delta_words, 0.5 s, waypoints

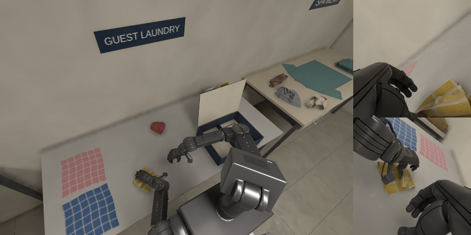R 35 953 431, 11 99 0, -99 11 -4, 24, tips 13 21 105, 17 58 105, 4 57 106, -11 58 102, -23 59 91. L -174 1069 377, -39 89 23, 77 45 -45, 35, tips 12 -16 105, 18 -64 106, 4 -63 106, -11 -64 102, -23 -65 92. Base. Camera 1116, 4 77 64, 100 -5 0

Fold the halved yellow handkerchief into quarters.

R right 0 open 1t500499500m500500500r500500499l500500500 L right 6 up 14 tipnear 7 tipright 12 close 13t500492500i500509499m500507499r500512500l500511500 B500500500
